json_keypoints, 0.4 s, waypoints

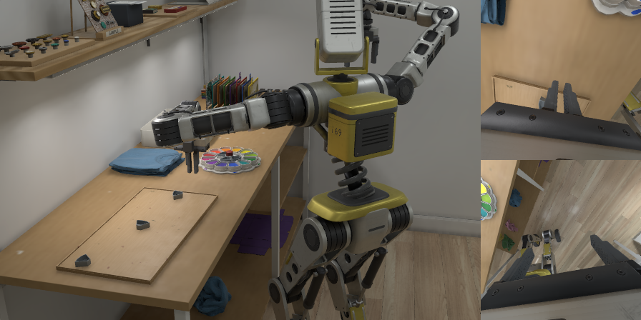R 340 -317 1154, 0 0 -100, 0 -100 0, 110. L 388 337 855, 1 0 -100, -66 -75 -1, 12. Base. Camera -1305 1032 1588, 83 -43 -36, -47 -88 -2
{"right": {"points": [340.4, -317.5, 1274.0, 340.4, -252.3, 1154.1, 340.4, -382.3, 1153.9]}, "left": {"points": [387.5, 336.8, 974.6, 377.8, 325.1, 854.5, 399.0, 349.1, 854.8]}, "base": [0.0, 0.0, 0.000]}

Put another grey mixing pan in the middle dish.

{"right": {"points": [340.5, -317.5, 1274.0, 340.5, -252.4, 1154.0, 340.5, -382.4, 1153.9]}, "left": {"points": [343.0, 429.2, 957.8, 335.4, 415.3, 837.8, 351.4, 443.0, 837.8]}, "base": [0.1, 0.0, 0.000]}
